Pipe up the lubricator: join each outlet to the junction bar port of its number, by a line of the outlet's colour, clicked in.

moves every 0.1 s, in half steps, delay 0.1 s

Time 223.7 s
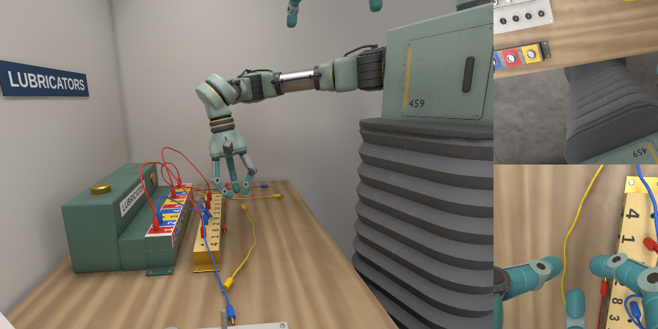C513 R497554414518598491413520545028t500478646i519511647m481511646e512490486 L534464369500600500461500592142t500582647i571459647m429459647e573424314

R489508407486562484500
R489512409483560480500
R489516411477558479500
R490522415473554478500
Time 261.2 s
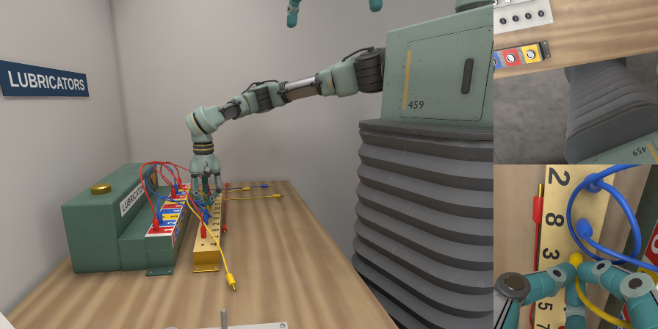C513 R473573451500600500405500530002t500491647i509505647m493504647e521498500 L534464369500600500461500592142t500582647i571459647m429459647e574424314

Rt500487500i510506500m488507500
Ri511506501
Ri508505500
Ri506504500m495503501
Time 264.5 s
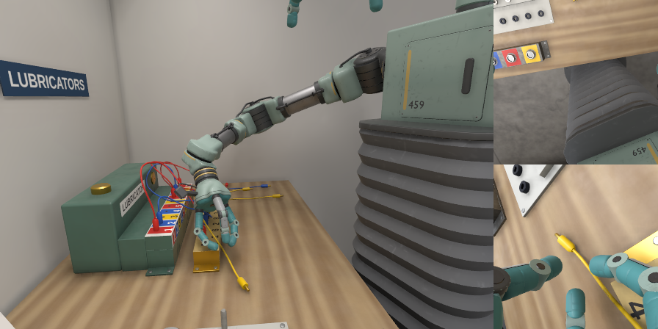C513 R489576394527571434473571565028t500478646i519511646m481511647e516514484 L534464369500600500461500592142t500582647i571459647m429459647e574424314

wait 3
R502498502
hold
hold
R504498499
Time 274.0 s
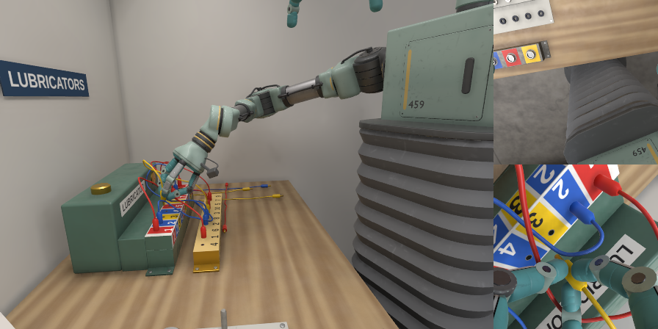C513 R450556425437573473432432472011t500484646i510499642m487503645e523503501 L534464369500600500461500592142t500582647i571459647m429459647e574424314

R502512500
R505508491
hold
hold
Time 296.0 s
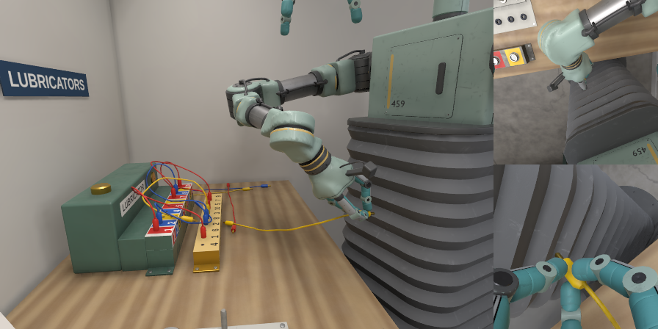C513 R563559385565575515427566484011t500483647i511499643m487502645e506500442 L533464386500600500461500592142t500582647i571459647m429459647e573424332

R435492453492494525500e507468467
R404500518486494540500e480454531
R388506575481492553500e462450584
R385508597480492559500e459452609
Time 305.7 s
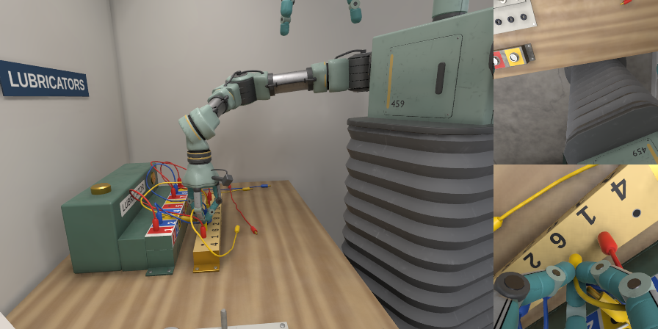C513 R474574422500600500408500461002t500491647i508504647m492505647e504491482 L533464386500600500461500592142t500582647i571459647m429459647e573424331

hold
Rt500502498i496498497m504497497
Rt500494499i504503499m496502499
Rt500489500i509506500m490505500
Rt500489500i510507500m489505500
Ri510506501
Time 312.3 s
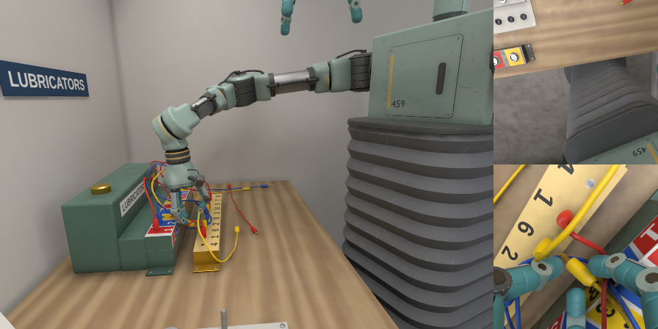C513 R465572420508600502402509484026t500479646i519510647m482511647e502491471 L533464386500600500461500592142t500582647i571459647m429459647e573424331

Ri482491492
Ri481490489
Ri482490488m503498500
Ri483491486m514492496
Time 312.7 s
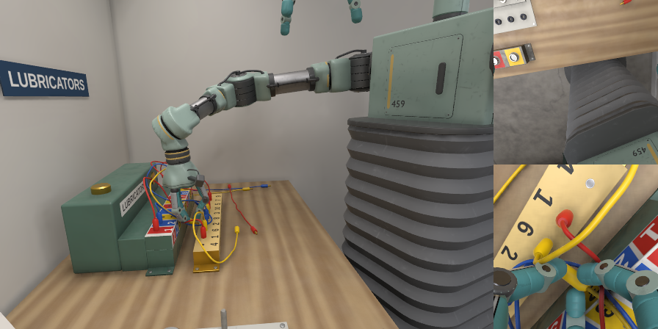C513 R465572420508600502402509484014t500483646i506503642m481510647e502491471 L533464386500600500461500592142t500582647i571459647m429459647e573424331

Ri483493485
Ri482497484
Ri484497483
Ri490495485m507495497
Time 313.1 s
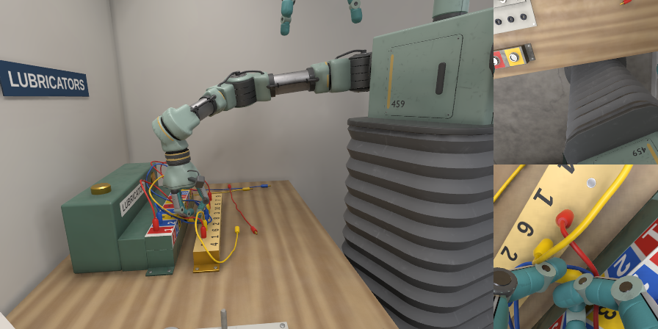C513 R465573420509600502402509484013t500482647i489494626m490507645e502492471 L533464386500600500461500592142t500582647i571459647m429459647e573424331

Rt500504499i496496489m507495498
hold
hold
hold
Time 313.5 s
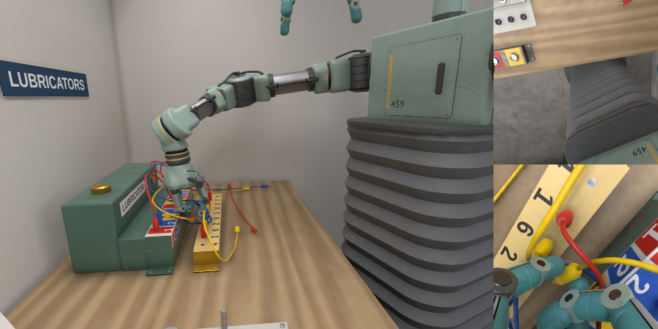C513 R465573420509600502402509484016t500481648i480489611m497505644e502492471 L533464386500600500461500592142t500582647i571459647m429459647e573424331

hold
hold
hold
hold
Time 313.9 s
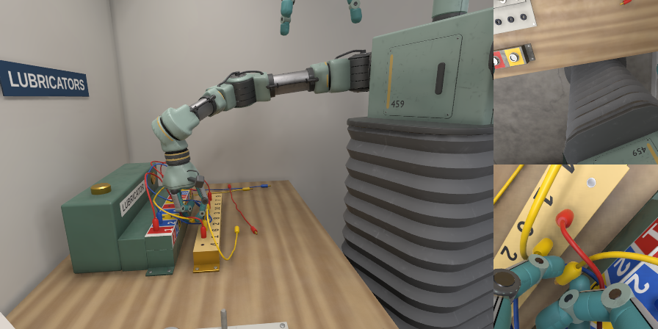C513 R465573420509600502402509484016t500480648i480489610m498505644e502492471 L533464386500600500461500592142t500582647i571459647m429459647e573424331

hold
R504488499
R504478499498502502500
R504466499494504503500
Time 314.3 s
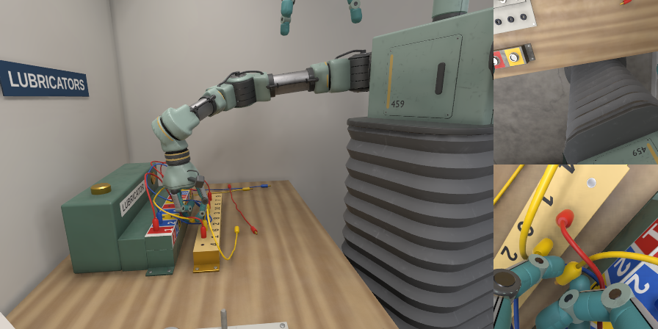C513 R465572420509600502402509484016t500481648i480489610m498505644e502491471 L533464386500600500461500592142t500582647i571459647m429459647e573424331

R504458501491510505500
R505450503481518509500
R503448506474526514500
R501448508462534518500
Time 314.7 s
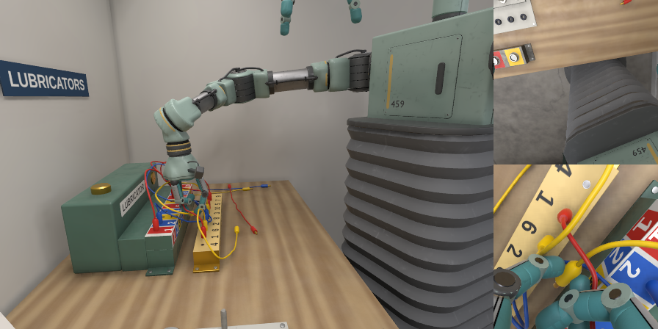C513 R465566420505600495401505490016t500480648i480489610m498505644e503487480 L533464386500600500461500592142t500582647i571459647m429459647e573424331

R497448508457540522500
R493454509453544523500
R487460508451544523500
R479472507451544523500
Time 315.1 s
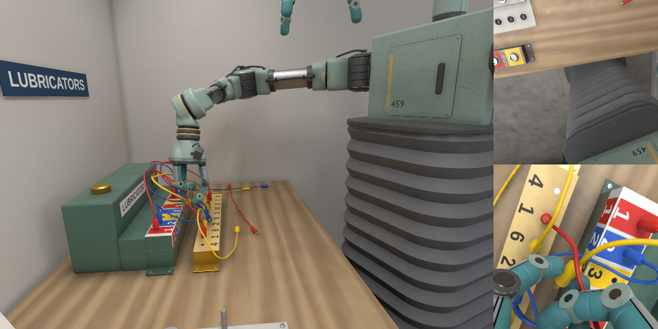C513 R464559421491596475401493510016t500481648i480489610m498505644e507486494 L533464386500600500461500592142t500582647i571459647m429459647e573424331

R471480508451544523500
R469490509453544523500
R471496506453544523500
R473502506455542523500
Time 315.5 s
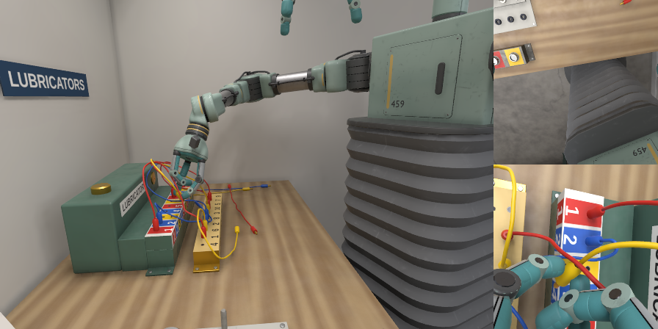C513 R457555422465581453410486542016t500481648i480489610m498505644e514492510 L533464386500600500461500592142t500582647i571459647m429459647e573424331

R474504504455540523500
R478506503459536522500
R480508503462534520500
R484510502470530516500
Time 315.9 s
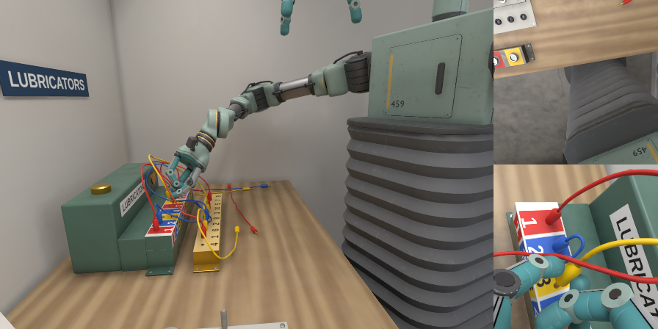C513 R452556423444562445424488564016t500481648i480489610m498505644e520503515 L533464386500600500461500592142t500582647i571459647m429459647e573424331

R484512502476524514500
R488512502481518511500
R492510501487512508500
R496506501e509532493
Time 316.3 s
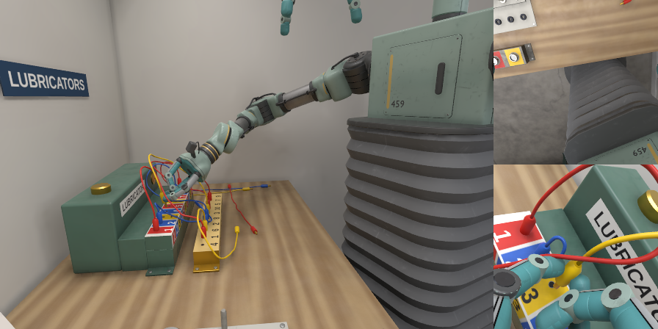C513 R449557424433551446434493575016t500481648i480489610m498505644e523512515 L533464386500600500461500592142t500582647i571459647m429459647e573424331

hold
hold
hold
hold
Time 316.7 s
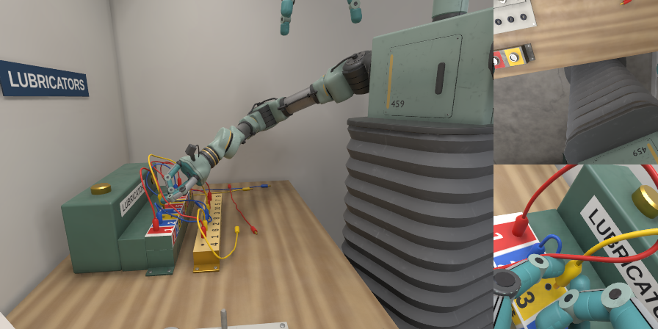C513 R448559424431548446436494577016t500481648i480489610m498505644e524515515 L533464386500600500461500592142t500582647i571459647m429459647e573424331

R501506494
R499514490e500520484
R499520490e501528482
R499518494e504526485
Re503518492
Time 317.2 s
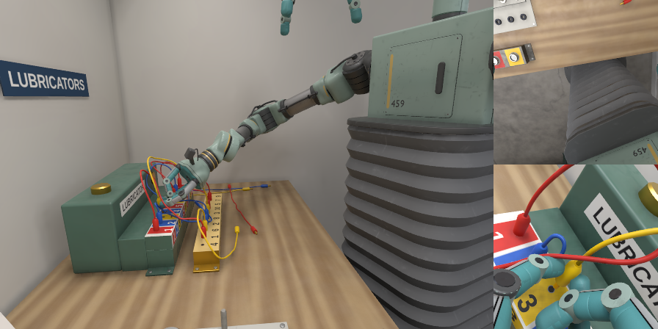C513 R447561423431548446436494577016t500481648i480489610m498505644e524518513 L533464386500600500461500592142t500582647i571459647m429459647e573424331

R504502497
hold
hold
hold
hold
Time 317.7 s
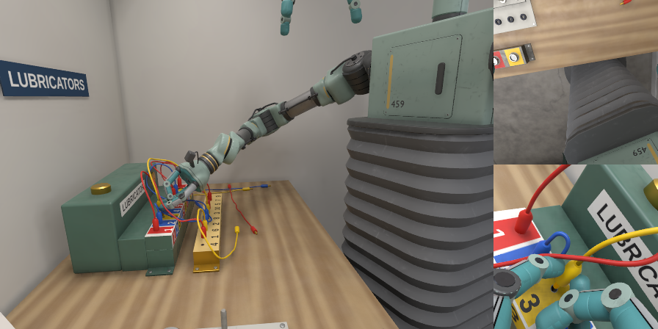C513 R448562422431548446436494577016t500481648i480489610m498505644e525520513 L533464386500600500461500592142t500582647i571459647m429459647e573424331

R502500500
R502502502
R502506502
R502506500
R502504500
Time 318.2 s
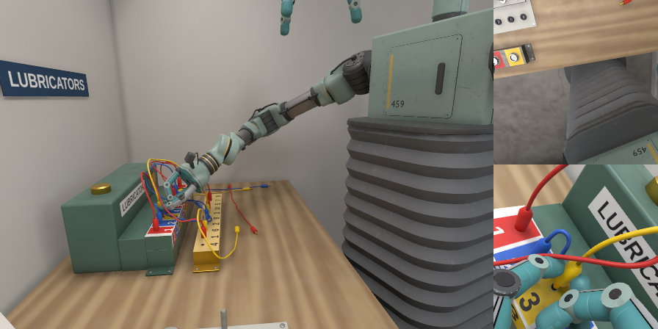C513 R447564423431548446436493577016t500481648i480489610m498505644e525520513 L533464386500600500461500592142t500582647i571459647m429459647e573424331

hold
R504498499
hold
hold
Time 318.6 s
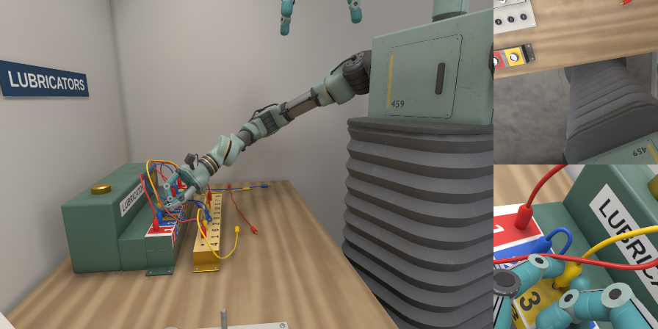C513 R447564423431548446436494577016t500481648i480489610m498505644e526521512 L533464386500600500461500592142t500582647i571459647m429459647e573424331

hold
R504498499
R506500501
R507502503
R509502505
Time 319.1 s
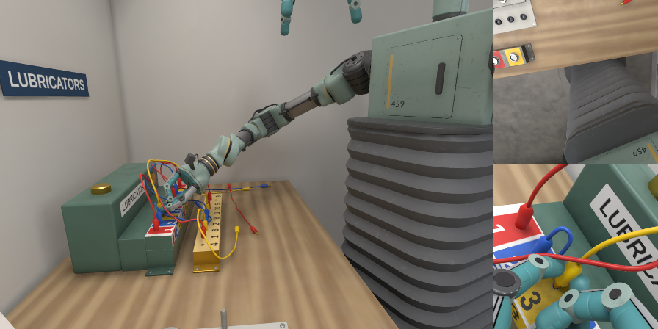C513 R448564423431548446436494577016t500481648i480489610m498505644e526521512 L533464386500600500461500592142t500582647i571459647m429459647e573424331

R507504503
R507508503
R504510501e505516493
R502510500e507518493
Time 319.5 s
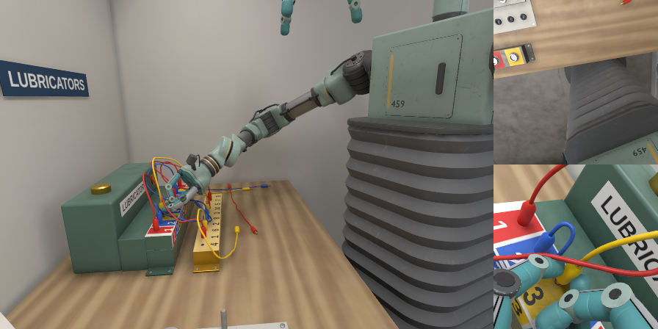C513 R448565423431548446436494577016t500481648i480489610m500505643e527522513 L533464386500600500461500592142t500582647i571459647m429459647e573424331

Ri501500493m500496499
Rm502495498
R502502500i501500493m505494497
Ri501500493m506494497
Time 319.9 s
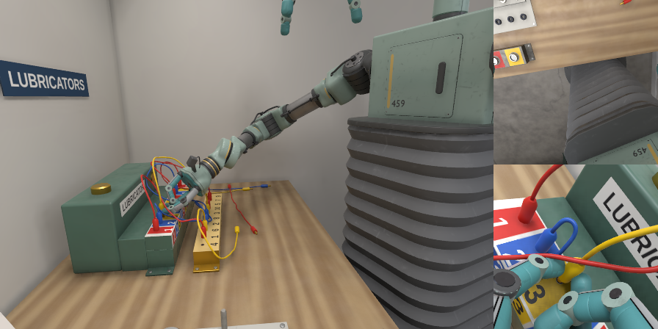C513 R448566423431548446436494577015t500481648i481489604m501505642e527524513 L533464386500600500461500592142t500582647i571459647m429459647e573424331

Ri501500493m506494497
Ri501501494
hold
R502498500502500500500
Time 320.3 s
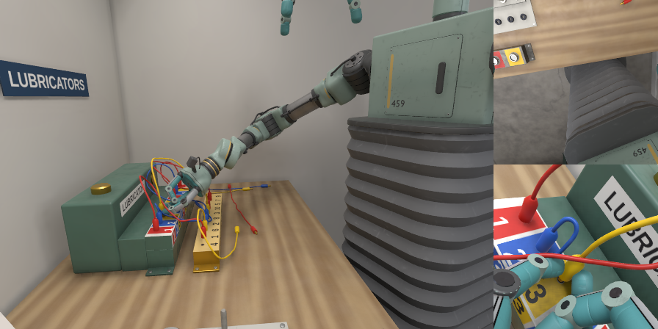C513 R448566423431548446436494577015t500480648i482489597m504504643e528524513 L533464386500600500461500592142t500582647i571459647m429459647e573424331

R502496500507502491500
R502494500514506482500
R502490500518508473500
R502490500522510469500
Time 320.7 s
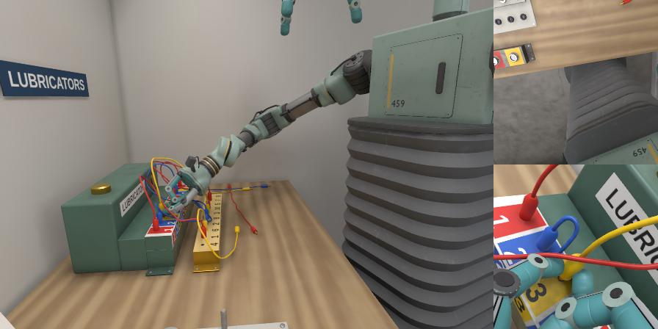C513 R448566424432552448437494577016t500480648i482490595m505504642e526522512 L533464386500600500461500592142t500582647i571459647m429459647e573424331

R502492500521510467500
R502492500521510467500
R502494500515506476500
hold
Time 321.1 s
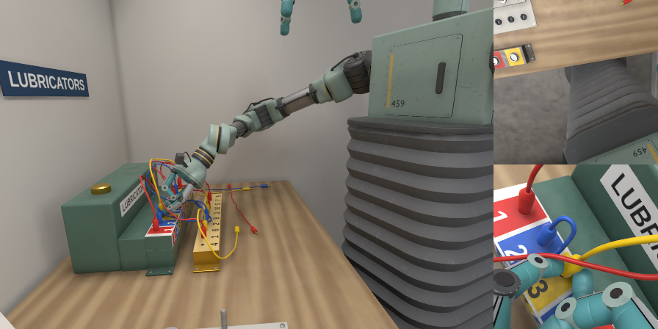C513 R448566424441570459440497580016t500480648i482490595m506504642e519514508 L533464386500600500461500592142t500582647i571459647m429459647e573424331

R504496499
hold
hold
hold
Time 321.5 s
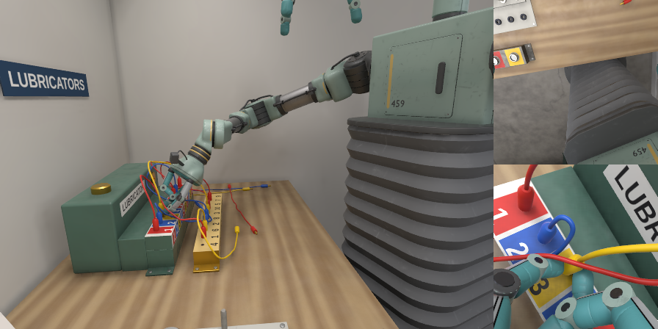C513 R449566424445574462441498581016t500480648i482490595m507503642e518513506 L533464386500600500461500592142t500582647i571459647m429459647e573424331

hold
hold
hold
hold
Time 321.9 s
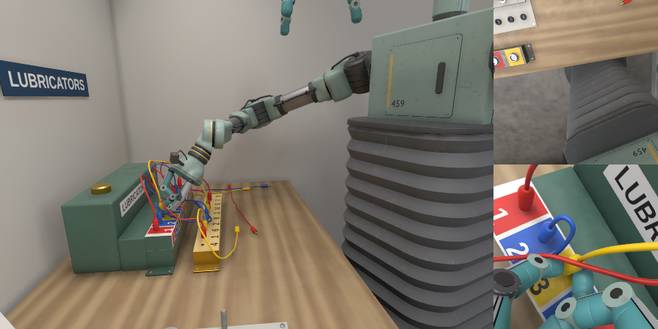C513 R449566424445574462441498581016t500480648i482490595m507503641e518513506 L533464386500600500461500592142t500582647i571459647m429459647e573424331

Rt500485499m490494499
Rm483492500
Rm483491500
Rm492495497
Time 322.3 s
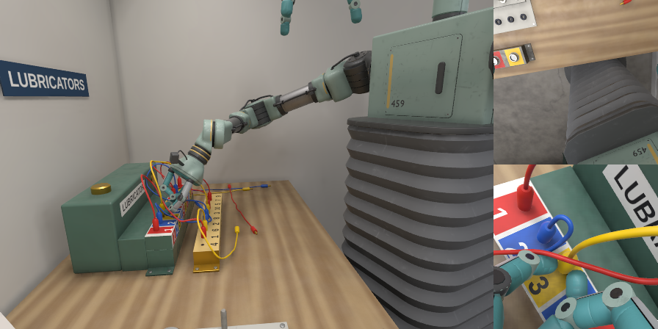C513 R449566424445574462441498581020t500470647i482490595m499498640e518513506 L533464386500600500461500592142t500582647i571459647m429459647e573424331

Rm508501495
Rm512504495
Rm511504497
hold
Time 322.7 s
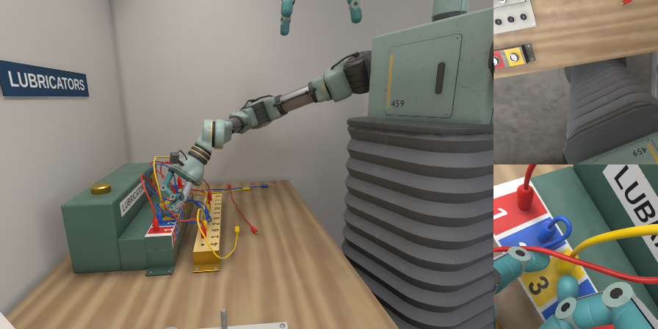C513 R449566424445574462441498581024t500466647i482490595m498496637e518513506 L533464386500600500461500592142t500582647i571459647m429459647e573424331

hold
Rm502500500
R504496499
R508496503
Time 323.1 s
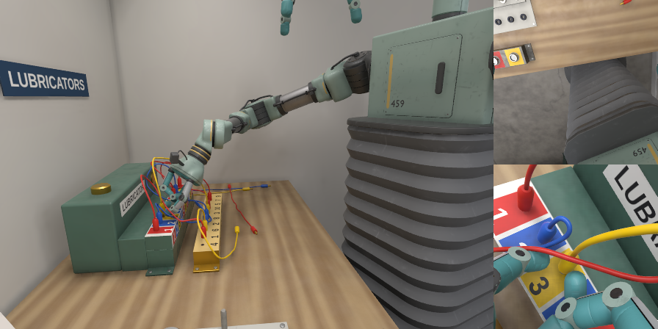C513 R449566424445574462441498581024t500466647i482490595m504498635e518513506 L533464386500600500461500592142t500582647i571459647m429459647e573424331

R515496504
R521496507
R525496508
R526494512
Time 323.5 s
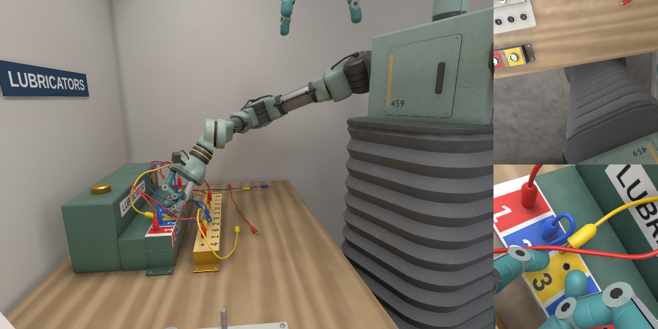C513 R451566425445574462441498581024t500466647i482490595m505498635e519513508 L533464386500600500461500592142t500582647i571459647m429459647e573424331

R528492512
R530488514
R530486514
R530484512
